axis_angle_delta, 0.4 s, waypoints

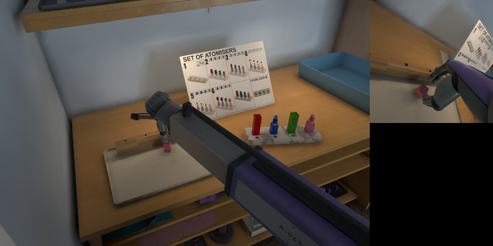R 810 -104 875, 0 0 -100, 67 -74 0, 36, tips 15 22 122, 23 73 123, 6 73 123, -8 31 78, -18 32 70. Base. Camera 170 331 1466, 63 -52 -57, -66 -75 -5

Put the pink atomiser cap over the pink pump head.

position: -0.1 0.1 -3.1; rotation: 0.27 -0.74 -0.62 0.8; thumb: 0.0 0.0 0.0; index: 0.0 0.0 0.0; middle: 0.0 -0.1 0.0; ring: 0.0 0.0 -0.1; little: 0.0 0.0 0.1
base: 0.0 0.0 0.0
